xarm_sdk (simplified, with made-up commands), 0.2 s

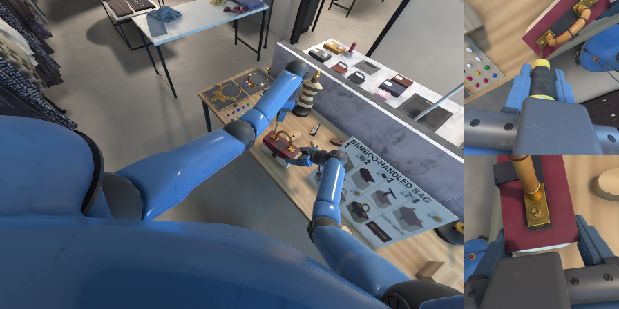R 613 -146 944, 31 62 -72, 90 -44 0, 83. L 677 -22 1133, 0 0 -100, -98 -20 0, 30. Base. Head 18 60. Camera 94 21 1719, 47 15 -87, 31 -95 0
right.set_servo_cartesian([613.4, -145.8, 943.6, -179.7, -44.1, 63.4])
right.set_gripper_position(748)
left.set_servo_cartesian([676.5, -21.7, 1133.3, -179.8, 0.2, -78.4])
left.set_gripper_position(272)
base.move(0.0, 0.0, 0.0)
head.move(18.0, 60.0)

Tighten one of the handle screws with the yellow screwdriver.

right.set_servo_cartesian([613.6, -145.8, 943.4, -179.8, -44.0, 63.4])
right.set_gripper_position(705)
left.set_servo_cartesian([676.9, -21.8, 1133.9, -179.8, 0.2, -50.4])
left.set_gripper_position(3)
base.move(0.0, -0.1, 0.0)
head.move(17.9, 60.0)
